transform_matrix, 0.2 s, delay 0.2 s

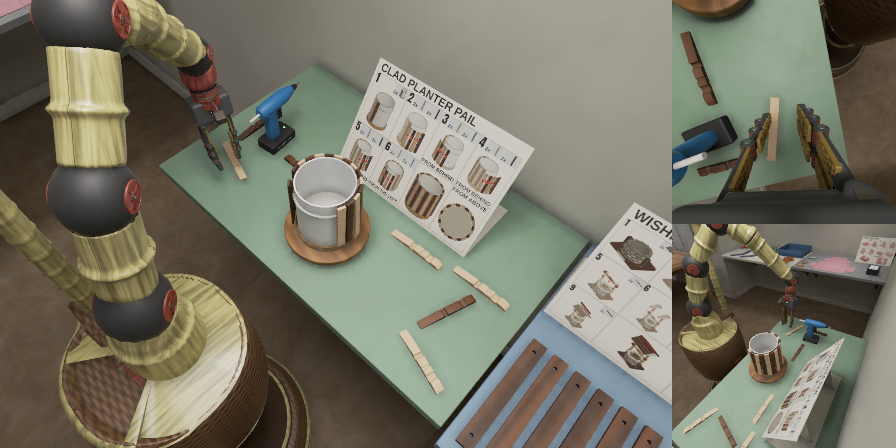R 423 295 81, -3 -15 -99, -97 23 0, 42. Base. Camera 23 -472 1001, 40 38 -83, 69 -72 0
matrix: -0.227 -0.973 -0.031 0.423 -0.961 0.229 -0.152 0.295 0.156 -0.004 -0.988 0.081; gripper: 0.042
base: 0.000 0.000 0.000

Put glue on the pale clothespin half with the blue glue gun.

matrix: -0.025 -1.000 -0.010 0.482 -0.753 0.026 -0.657 0.347 0.657 -0.009 -0.754 0.111; gripper: 0.080
